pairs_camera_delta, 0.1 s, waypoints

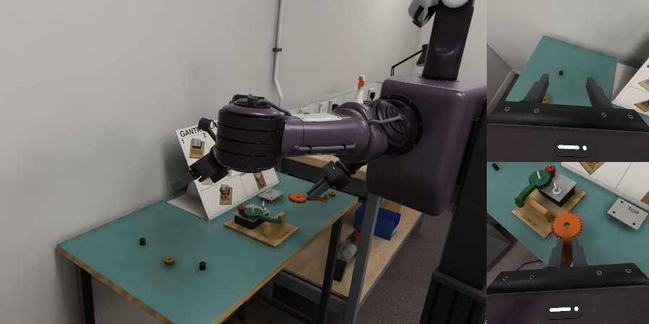R 218 104 1239, -75 65 15, -11 -34 93, 13. L -149 47 987, -75 47 47, 36 -30 88, 65. Base. Camera 604, 6 -94 -35

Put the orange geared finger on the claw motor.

R: position x=-79 y=-14 z=-55 rotation rx=-2.0 ry=+27.1 rz=+10.4 grip=-13 | L: position x=-1 y=+0 z=+0 | base forward=+0 left=+0 turn_left=+0.0
